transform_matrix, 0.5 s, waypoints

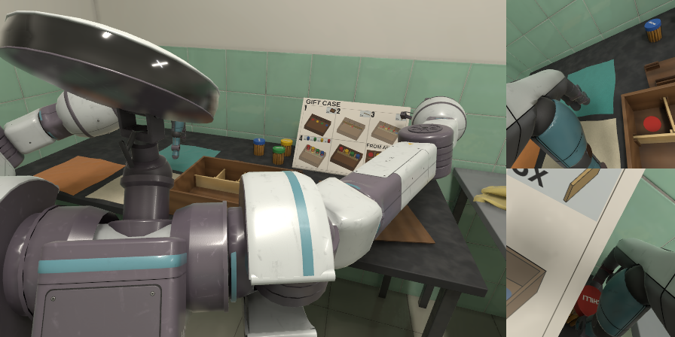R 871 -912 853, 2 -2 -100, 79 -62 3, 30, tips 21 23 153, 22 91 155, 9 55 79. L 758 39 947, 0 0 -100, -100 0 0, 119, tips 22 14 152, 30 -130 154, 6 -130 154. Base. Camera -237 -115 1334, 90 -9 -43, -9 -100 3
right matrix: 0.619 0.785 0.021 0.871 0.785 -0.619 -0.016 -0.912 0.000 0.027 -1.000 0.853; gripper: 0.030; thumb: 0.021 0.023 0.153; index: 0.022 0.091 0.155; middle: 0.009 0.055 0.079
left matrix: 0.000 -1.000 0.000 0.758 -1.000 0.000 0.000 0.039 0.000 0.000 -1.000 0.947; gripper: 0.119; thumb: 0.022 0.014 0.152; index: 0.030 -0.130 0.154; middle: 0.006 -0.130 0.154
base: 0.000 0.000 0.000

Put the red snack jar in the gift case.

right matrix: 0.619 0.785 0.022 0.860 0.785 -0.619 -0.017 -0.907 0.000 0.027 -1.000 0.877; gripper: 0.015; thumb: 0.022 0.036 0.151; index: 0.024 0.078 0.153; middle: 0.009 0.056 0.078
left matrix: 0.000 -1.000 0.000 0.758 -1.000 0.000 0.001 0.039 -0.001 0.000 -1.000 0.947
